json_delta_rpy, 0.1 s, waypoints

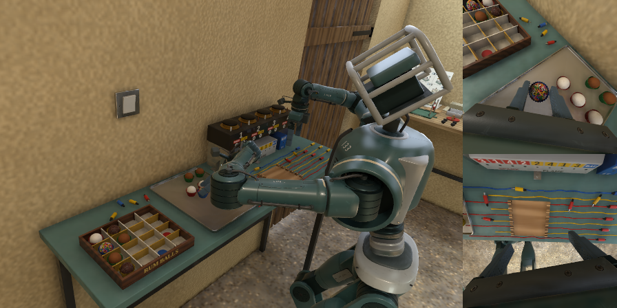R 357 -302 177, 0 -1 -100, 0 -100 1, 110. L 532 108 84, 61 29 -74, 43 -90 1, 40. Base. Camera 51 992 731, 36 -82 -45, -89 -45 10

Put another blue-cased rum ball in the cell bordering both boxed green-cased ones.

{"right": {"position": {"x": -0.2, "y": 0.9, "z": 0.8}, "rotation": {"roll": 0.4, "pitch": -0.2, "yaw": -0.1}}, "left": {"position": {"x": 18.1, "y": 138.2, "z": 8.0}, "rotation": {"roll": -0.5, "pitch": 0.1, "yaw": 0.1}, "grip": 0.35}, "base": {"forward": 0.0, "left": -0.2, "turn_left": 0.0}}
